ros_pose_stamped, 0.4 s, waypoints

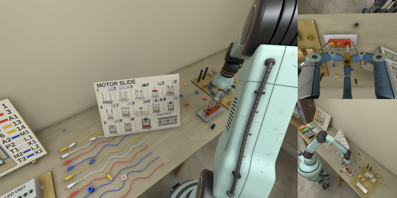R 269 -401 153, -1 0 -100, 51 86 0, 20, tips 0 -19 131, 15 9 132, -15 9 131. Base. Camera 39 167 696, 56 -37 -74, -55 -84 0
pose: {position: {x: 0.2687, y: -0.4015, z: 0.1531}, orientation: {x: -0.263, y: -0.965, z: -0.001, w: 0.006}}
gripper: {position: 0.0203}
thumb: {thumb_x: 0.0000, thumb_y: -0.0192, thumb_z: 0.1313}
index: {index_x: 0.0150, index_y: 0.0089, index_z: 0.1316}
middle: {middle_x: -0.0154, middle_y: 0.0089, middle_z: 0.1312}
base: {forward: 0.0000, left: 0.0000, turn_left: 0.000}

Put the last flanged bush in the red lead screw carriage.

pose: {position: {x: 0.2686, y: -0.4012, z: 0.1418}, orientation: {x: -0.263, y: -0.965, z: 0.000, w: 0.006}}
gripper: {position: 0.0059}
thumb: {thumb_x: 0.0000, thumb_y: -0.0136, thumb_z: 0.1278}
index: {index_x: 0.0063, index_y: 0.0039, index_z: 0.1258}
middle: {middle_x: -0.0074, middle_y: 0.0040, middle_z: 0.1262}
